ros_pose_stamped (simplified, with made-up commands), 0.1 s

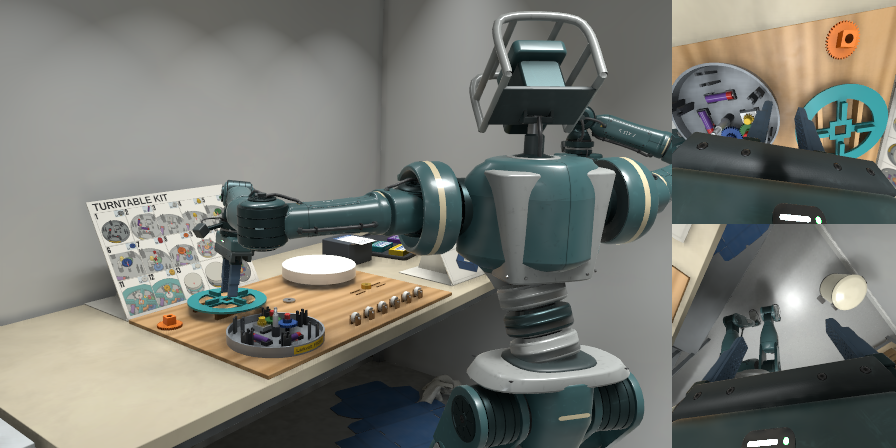R 307 -293 263, -1 0 -100, 0 -100 0, 110. L 287 569 103, -3 12 -99, 97 24 0, 33. Base. Camera -1096 687 531, 95 -25 -20, -25 -97 1
right_pose: {position: {x: 0.3065, y: -0.2927, z: 0.2634}, orientation: {x: -1.000, y: 0.001, z: 0.004, w: 0.002}}
right_gripper: {position: 0.1100}
left_pose: {position: {x: 0.2871, y: 0.5690, z: 0.1030}, orientation: {x: -0.616, y: -0.785, z: -0.036, w: 0.048}}
left_gripper: {position: 0.0327}
base: {forward: 0.0000, left: 0.0000, turn_left: 0.000}

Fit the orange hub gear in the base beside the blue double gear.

right_pose: {position: {x: 0.3065, y: -0.2928, z: 0.2634}, orientation: {x: -1.000, y: 0.001, z: 0.004, w: 0.002}}
left_pose: {position: {x: 0.3087, y: 0.6258, z: 0.0978}, orientation: {x: -0.582, y: -0.813, z: -0.021, w: 0.031}}
base: {forward: -0.0002, left: 0.0001, turn_left: 0.000}
